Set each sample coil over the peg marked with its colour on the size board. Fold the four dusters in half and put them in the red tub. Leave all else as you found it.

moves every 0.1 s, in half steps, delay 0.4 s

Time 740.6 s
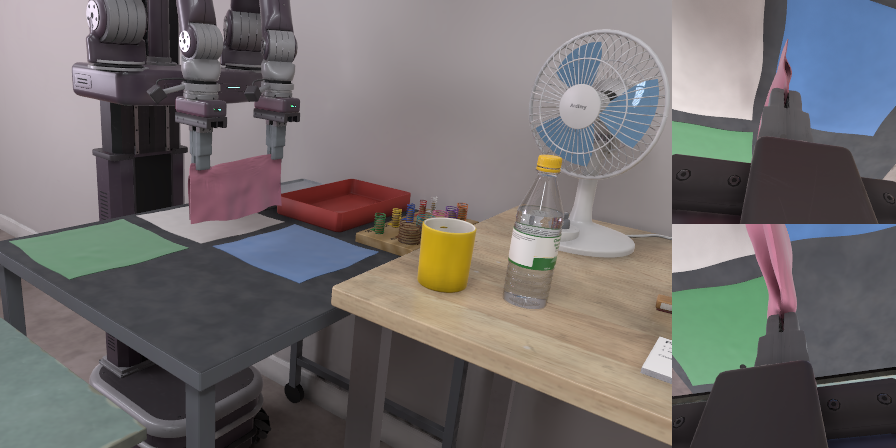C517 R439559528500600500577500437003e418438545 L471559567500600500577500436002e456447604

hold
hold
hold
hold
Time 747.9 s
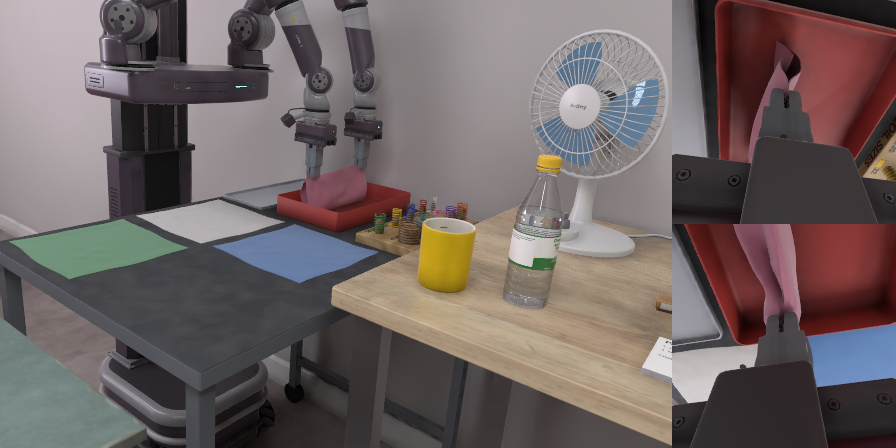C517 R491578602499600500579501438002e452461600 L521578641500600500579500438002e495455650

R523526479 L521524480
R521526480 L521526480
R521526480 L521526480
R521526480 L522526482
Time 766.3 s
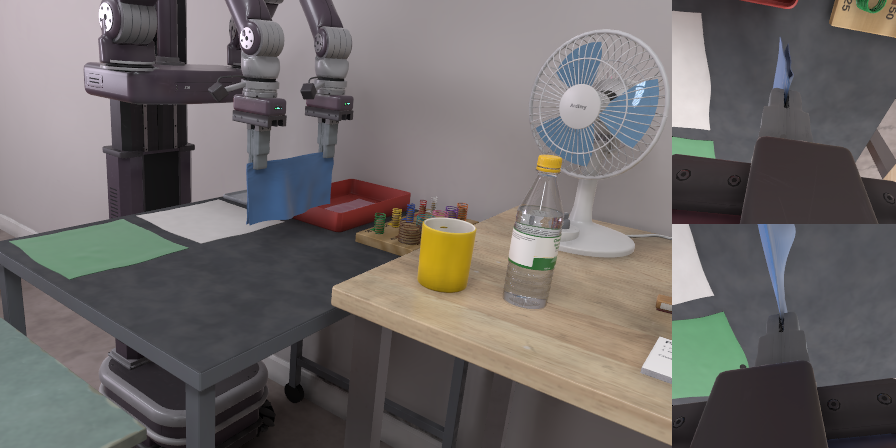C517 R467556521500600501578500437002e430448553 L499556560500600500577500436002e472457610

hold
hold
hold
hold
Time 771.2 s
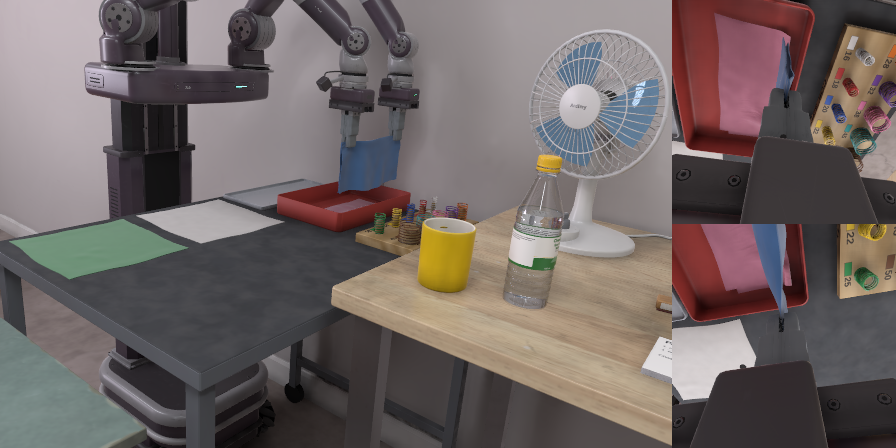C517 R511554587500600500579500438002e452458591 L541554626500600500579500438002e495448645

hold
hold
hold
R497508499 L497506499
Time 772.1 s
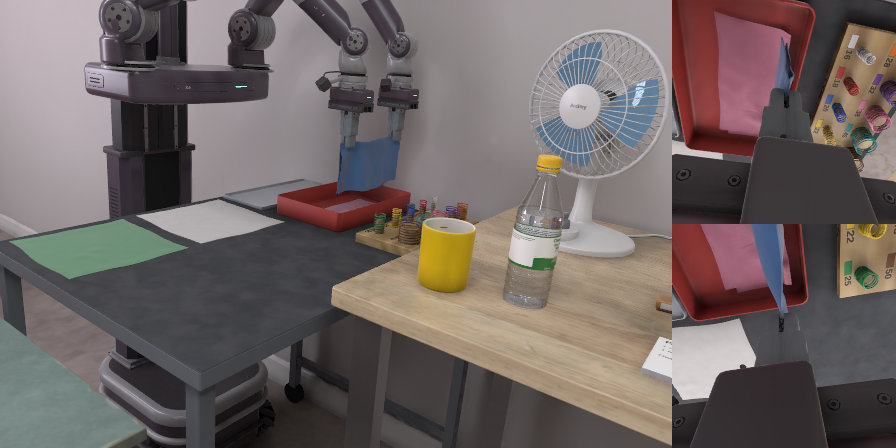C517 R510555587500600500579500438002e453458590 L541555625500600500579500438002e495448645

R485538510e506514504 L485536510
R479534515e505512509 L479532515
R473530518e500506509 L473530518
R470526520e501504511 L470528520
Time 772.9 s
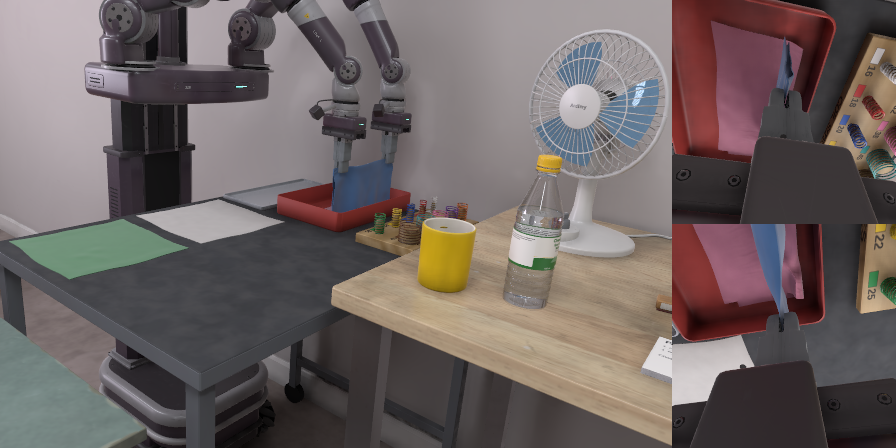C517 R507571589500600500579500438002e455465592 L537571628500600500579500438002e498457645

R471528522 L470528520
R472528521 L471528519
R471528519 L472528521
R472530521 L474528520
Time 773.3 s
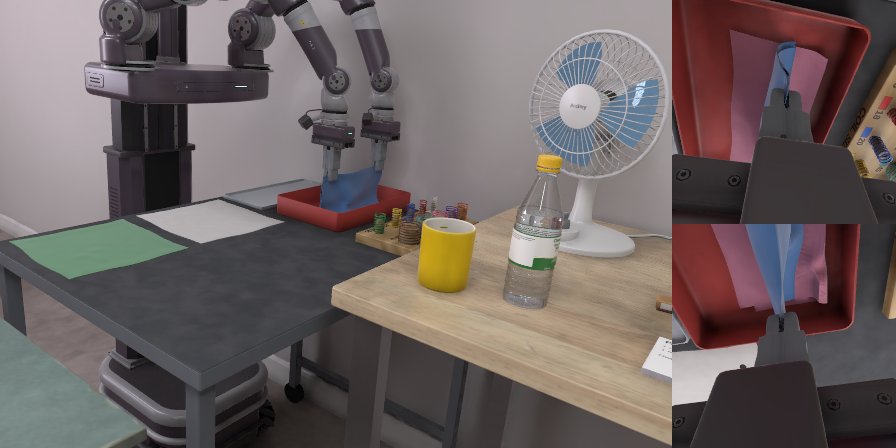C517 R500577594500600500579500438002e455466594 L531577633500600500579500438002e498459646

R472530521 L473530518
R473530518 L473530518
R475532517 L473532518
R475532517 L475532517
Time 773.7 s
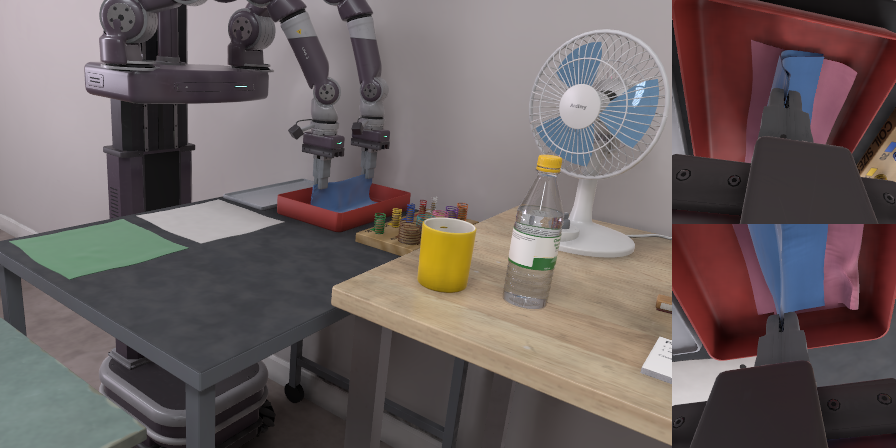C517 R495584599500600500579500438002e455468597 L525583638500600500579500438002e498462647

R479528515 L479528515
R482524513 L482524513
R485520510 L485518510
R488514506 L488512508
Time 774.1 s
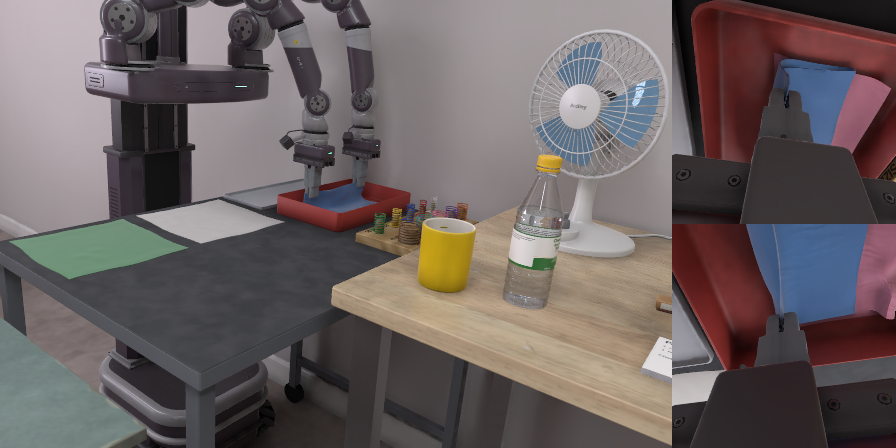C517 R489591603500600500579500438002e456472601 L520591642500600500579500438002e499467649

R493506504 L491506505
hold
hold
hold
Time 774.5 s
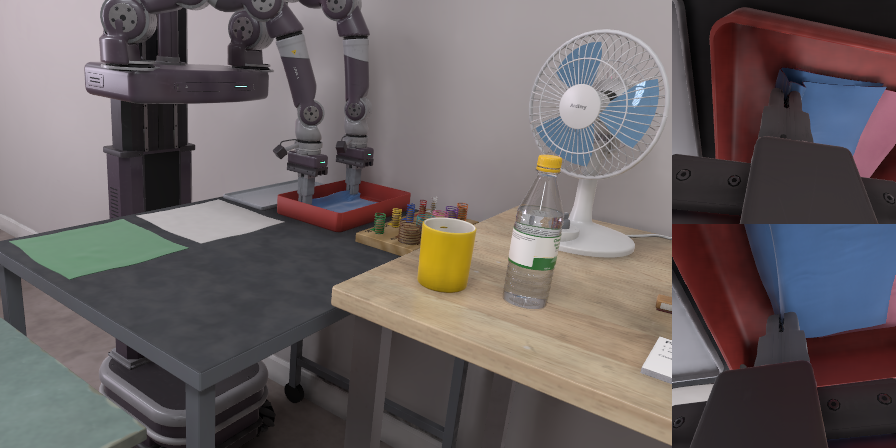C517 R486597606500600500579500438002e456476603 L516597645500600500579500438002e500471650

R497498499500500500518 L499498498500500500518
hold
hold
hold
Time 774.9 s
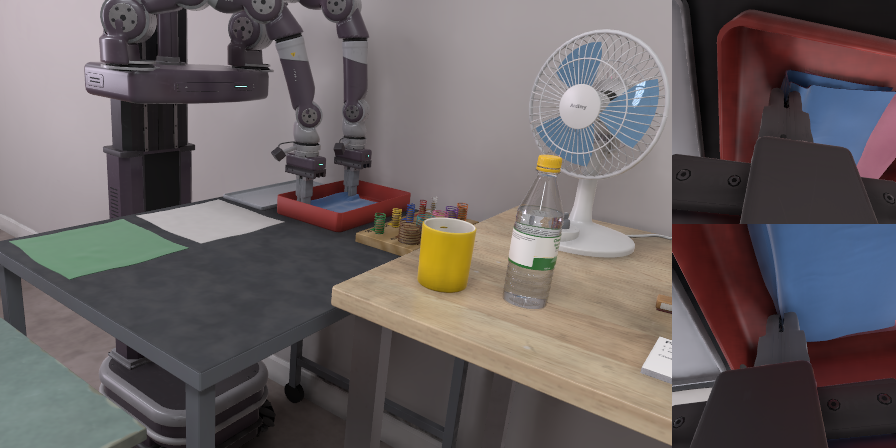C517 R485598606500600500579500438002e456477603 L515598645500600500579500438002e500472650

R498494501 L496494502
R496488502 L495488503
R495480503 L495480503
R494472501 L495470503
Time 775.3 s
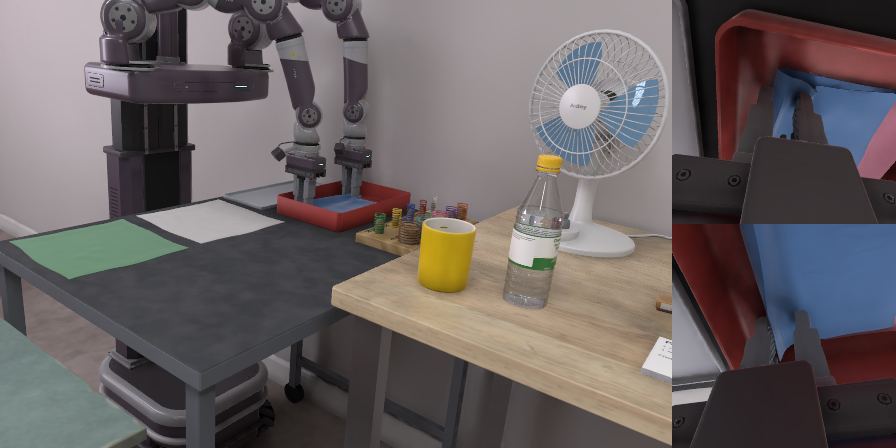C517 R485598606500600500579500438020e456477603 L516598645500600500579500438020e501472650

R496460500 L497458499
R499448498 L501448497
R503446496 L503446496
R502452495 L502452495
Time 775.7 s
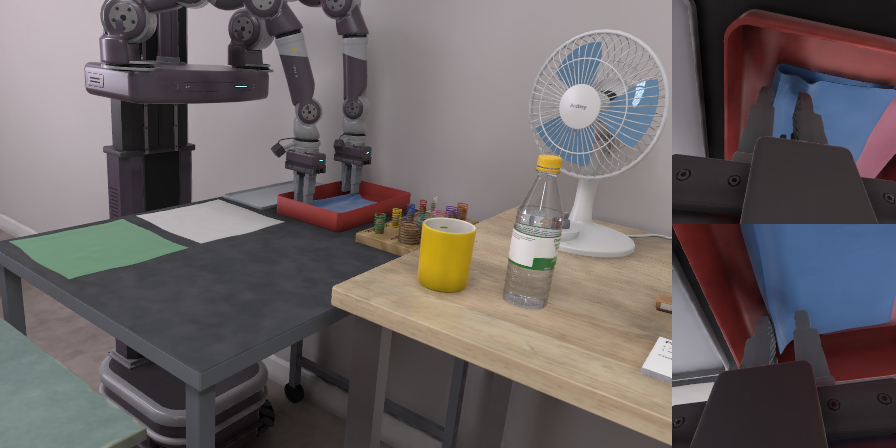C517 R485595607500600500579500438020e455474603 L515595646500600500579500438020e500470650

R503466496 L502466495
R501484497
L498496501
hold
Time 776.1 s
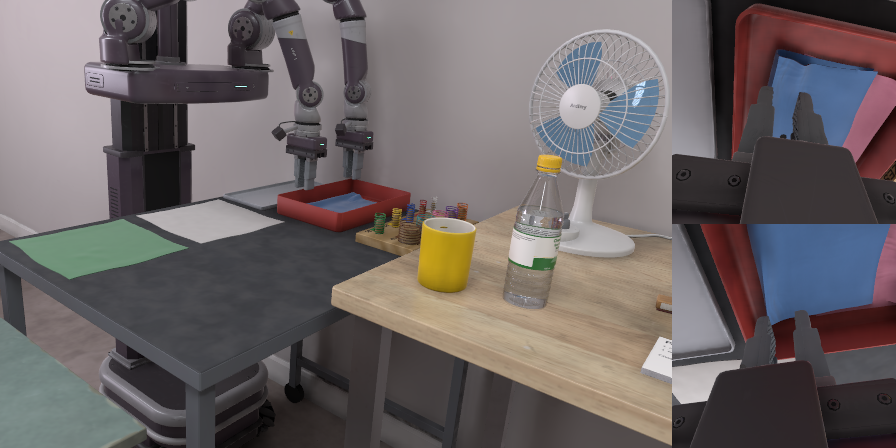C517 R485584606500600500579500438020e453466603 L516584645500600500579500438020e497460651

hold
R486498494 L485498492
R472498485500500500503 L471498483500500500503
R456498475 L459498476
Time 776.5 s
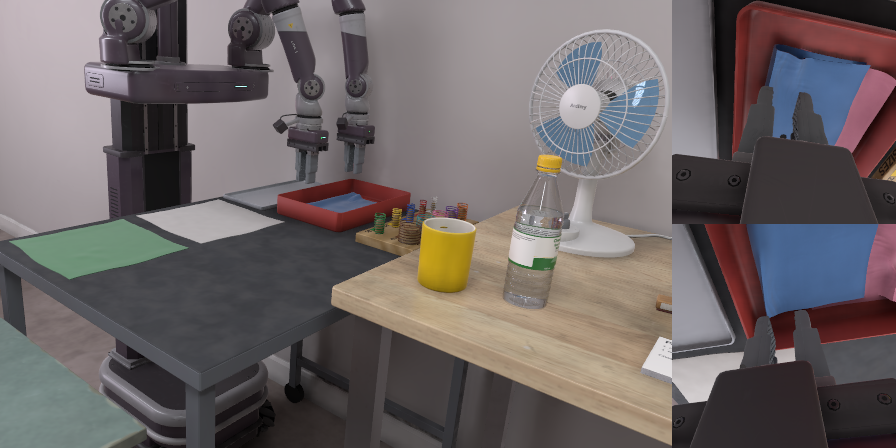C517 R486581606500600500579500438020e452462602 L516581645500600500579500438020e495457651

R444498470500500500505 L448498468500500500503
R432498463 L433498460
R421498455500500500503 L423498454500502500503
R418498452e488488481 L418498452e446496460
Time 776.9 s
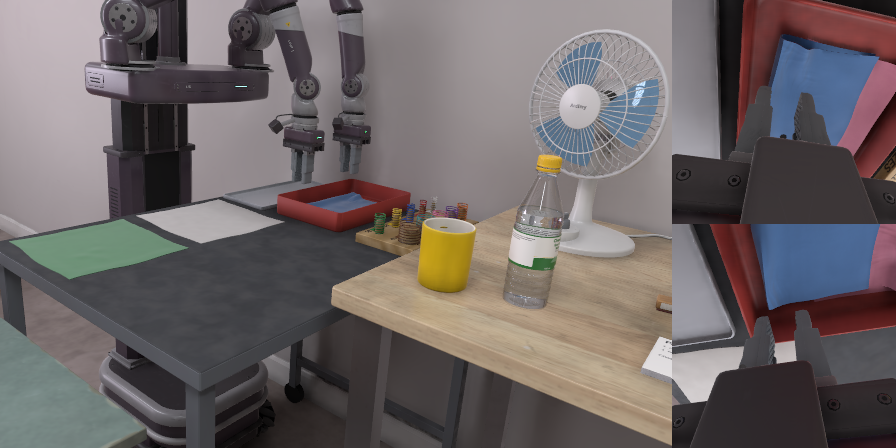C517 R482581604500600500579500438024e451461601 L512581643500600500579500438023e494457650

R418500454500500500503e487486462 L418496452498500501503e439498464
R417498455e483488457 L417498450498500501500e434498466
R418498452500502500503e486492454 L417498450500500500503e435500465
R418500452e494494470 L418498452e429502471
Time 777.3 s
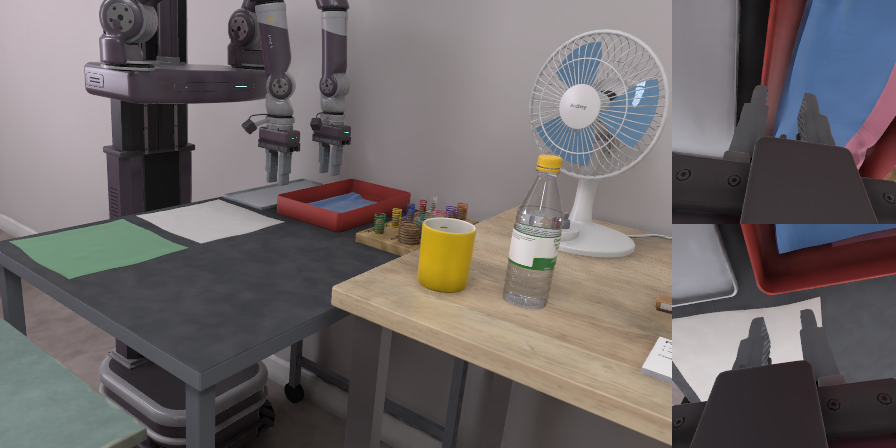C517 R467581595500600500579500438030e448457596 L498581634500600501578500437029e487455642

R420498453501500502503e480498443 L419498451498502501503e432502472
R418500452501500502500 L415498451e437502469
R418500452500502500503e485502465 L415498451499500503503e437500469
R418500454e491504469 L417498450e437502473
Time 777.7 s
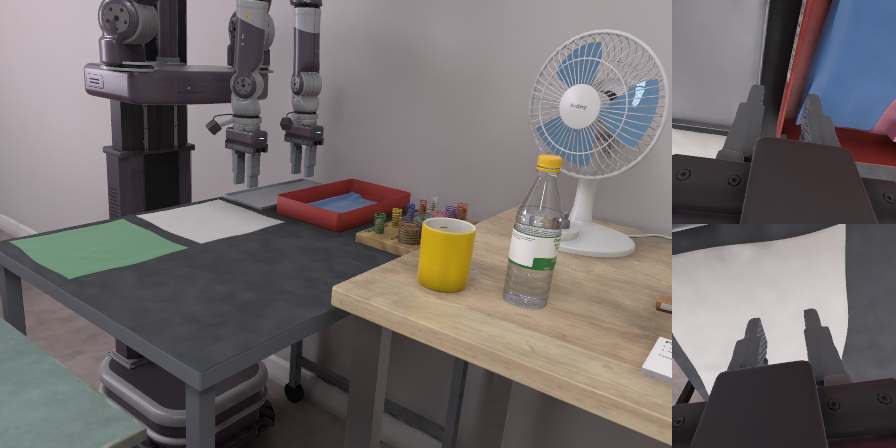C517 R449581584501600500578500438036e445454586 L480581623500600501578500438035e473455634

R418500452500500500503 L418500452498500501503e438506475
R422508452 L419506456
R430516459 L427514458
R452530472 L451528473
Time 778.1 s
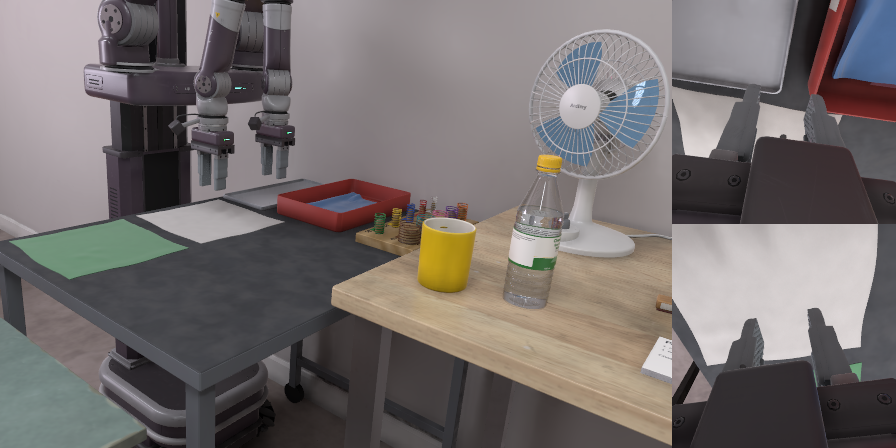C517 R431581574500600500578500437042e439454573 L463581613500600500578500437041e458455627

R478540487 L476540488
R494536496 L492538497
R501526502 L498526501
L499512503
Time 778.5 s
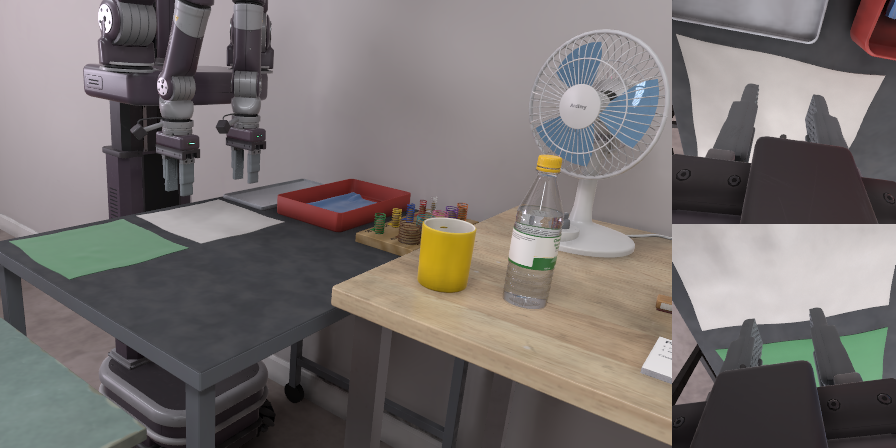C517 R415583565501600501578500437045e429457554 L447583603501600500578499437044e446457621

R497502504 L499502503500502500500
hold
hold
hold
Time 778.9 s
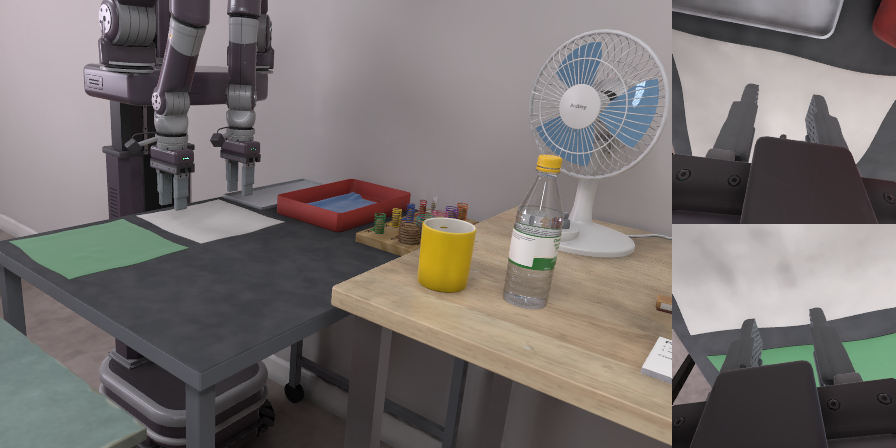C517 R414591563500600500578500437045e428466549 L445591602500600500578500437044e444464617

hold
R504498503 L502500504
hold
hold
hold
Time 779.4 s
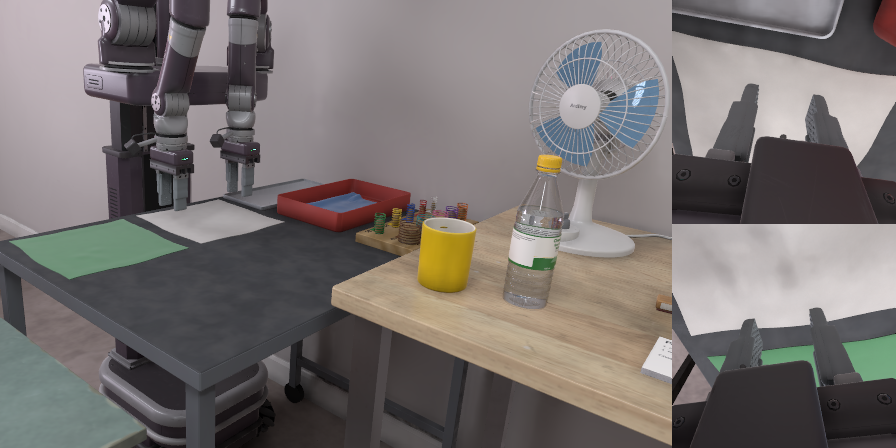C517 R413591564500600500578500437045e428467549 L445591602500600500577500436044e444465617

R501510502 L501510502
R500522500 L504522503
R500526500 L503528501
R502526499 L500528500
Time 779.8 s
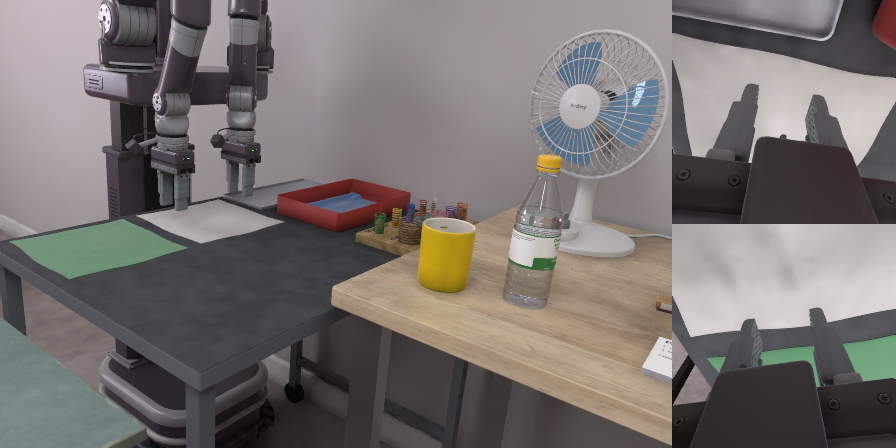C517 R414591564500600500578500437045e429467549 L446591602500600500577500436044e444465617

R500526500 L501526502
R498522501 L500522504
R499516503 L499518503
R499514503 L500514500
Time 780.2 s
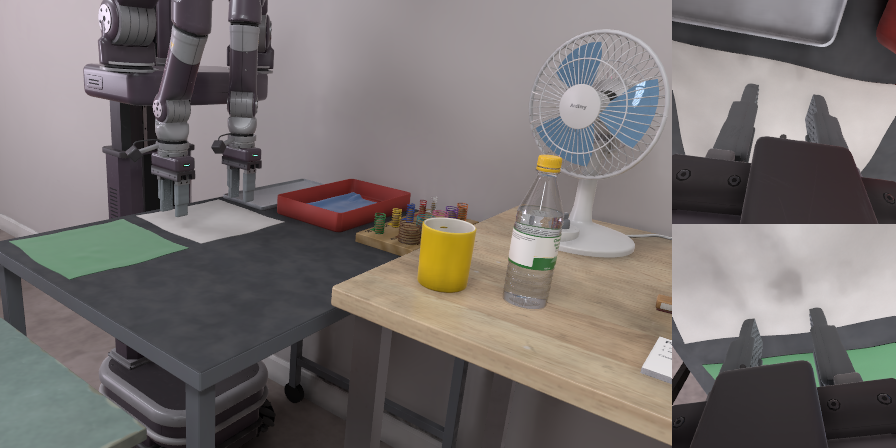C517 R414595563500600500578500437045e430471548 L446595603500600500577500436044e445469616

R501510502 L499510503
R499506503 L499508503
R499502503 L499504503
hold
